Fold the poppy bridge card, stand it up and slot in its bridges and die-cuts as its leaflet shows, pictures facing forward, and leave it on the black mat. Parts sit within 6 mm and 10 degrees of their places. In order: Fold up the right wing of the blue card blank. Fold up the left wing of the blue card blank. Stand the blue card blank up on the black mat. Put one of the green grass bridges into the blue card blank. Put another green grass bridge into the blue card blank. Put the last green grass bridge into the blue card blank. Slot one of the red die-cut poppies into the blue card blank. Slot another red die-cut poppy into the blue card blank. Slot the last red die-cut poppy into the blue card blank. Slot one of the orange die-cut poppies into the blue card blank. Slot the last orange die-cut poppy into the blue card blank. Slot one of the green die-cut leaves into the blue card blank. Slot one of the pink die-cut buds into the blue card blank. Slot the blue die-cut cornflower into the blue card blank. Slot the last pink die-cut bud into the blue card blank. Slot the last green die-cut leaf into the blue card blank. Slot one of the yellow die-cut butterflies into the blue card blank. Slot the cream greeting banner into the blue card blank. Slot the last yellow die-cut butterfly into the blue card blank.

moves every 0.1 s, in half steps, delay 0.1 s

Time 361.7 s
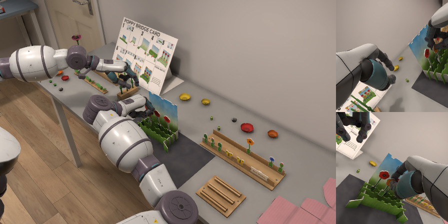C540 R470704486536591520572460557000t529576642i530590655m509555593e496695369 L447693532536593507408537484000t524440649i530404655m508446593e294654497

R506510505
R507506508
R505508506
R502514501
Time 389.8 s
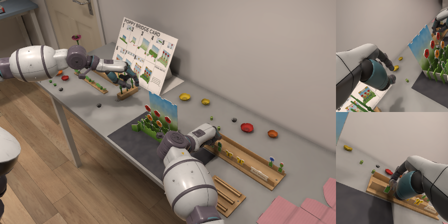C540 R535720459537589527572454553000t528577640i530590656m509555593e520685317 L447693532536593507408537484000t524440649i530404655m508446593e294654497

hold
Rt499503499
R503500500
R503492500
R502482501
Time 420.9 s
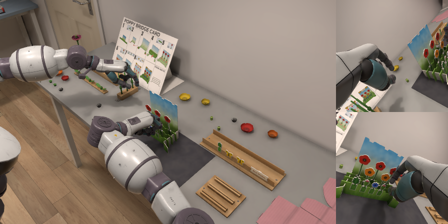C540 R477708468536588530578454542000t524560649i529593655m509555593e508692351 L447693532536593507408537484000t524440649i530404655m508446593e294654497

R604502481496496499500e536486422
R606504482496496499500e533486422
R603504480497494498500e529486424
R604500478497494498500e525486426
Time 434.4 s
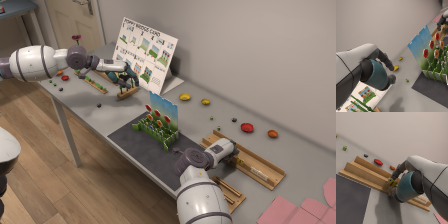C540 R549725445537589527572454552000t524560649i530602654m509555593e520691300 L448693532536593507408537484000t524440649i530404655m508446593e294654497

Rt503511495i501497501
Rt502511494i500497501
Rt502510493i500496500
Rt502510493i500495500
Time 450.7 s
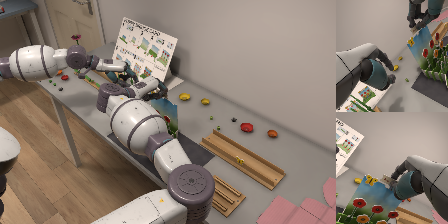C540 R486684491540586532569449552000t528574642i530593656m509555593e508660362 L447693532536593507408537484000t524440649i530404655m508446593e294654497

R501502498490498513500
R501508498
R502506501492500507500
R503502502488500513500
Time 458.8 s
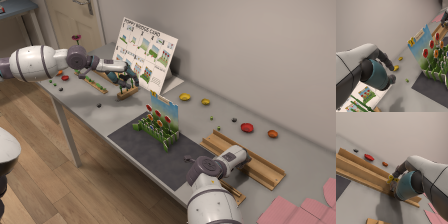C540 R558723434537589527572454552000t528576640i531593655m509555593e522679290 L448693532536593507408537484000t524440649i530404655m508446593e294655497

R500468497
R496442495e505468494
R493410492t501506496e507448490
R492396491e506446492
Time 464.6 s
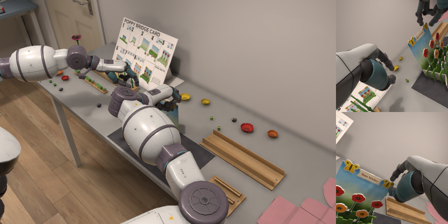C540 R497686478538589525572454552000t524560649i530603655m509555593e513662351 L447693532536593507408537484000t524440649i530404655m508446593e294654497

R531462443498472503500e539486402
R547480435498464503500e541500376
R554490435496462505500e536504369
R554490435496462505500e528502366
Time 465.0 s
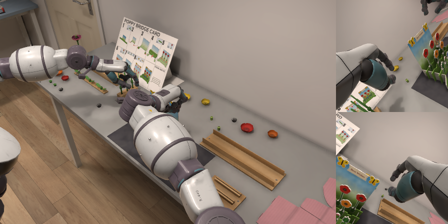C540 R504679466531590531559456568000t524560649i530603655m509555593e521659332 L448693532537593507409537484000t524440649i530404655m508446593e294654497

R551490436496460505500e519502372
R552490434496460505500e512498374
R552490434498460506500e505492384
R553488437498462506500e499488394
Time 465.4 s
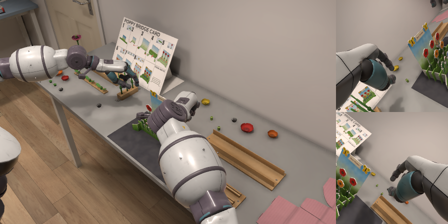C540 R514677452519592535538460583000t524560649i530603655m509555593e525658305 L447693532537593507408537484000t524440649i530404655m508446593e294654497

R549490445498464506500
R541492453499470504500
R525496474500484503500
R509500492499494502500
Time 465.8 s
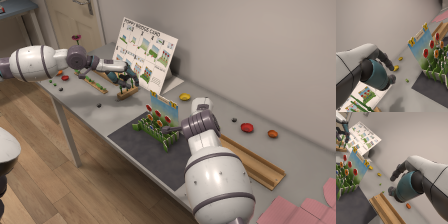C540 R523675441508592537519462590000t524560649i530603655m509555593e524656286 L448693532537593507408537484000t524440649i530404655m508446593e294654497

R502502501
hold
hold
hold
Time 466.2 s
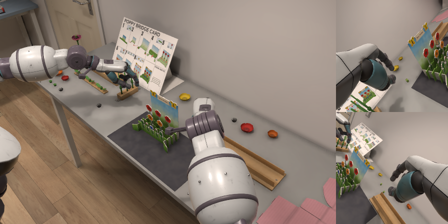C540 R523675441507593537518463591000t524560649i530603655m509555593e524656285 L447693532536593507408537484000t524440649i530404655m508446593e294654497

hold
R500500500
hold
hold
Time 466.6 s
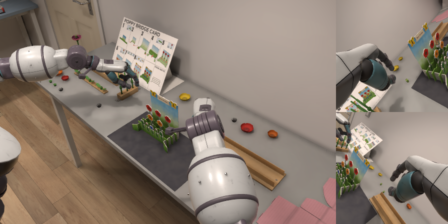C540 R523675441507593537518463591000t524560649i530603655m509555593e524656285 L448693532536593507408537484000t524440649i530404655m508446593e294654497

hold
hold
hold
hold
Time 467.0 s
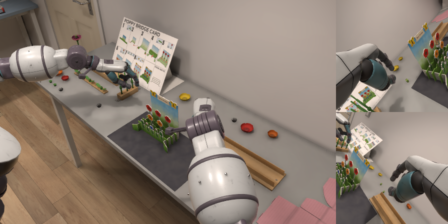C540 R523675441507593537518463591000t524560649i530603655m509555593e524656285 L448693532536593507408537484000t524440649i530404655m508446593e294654497

done
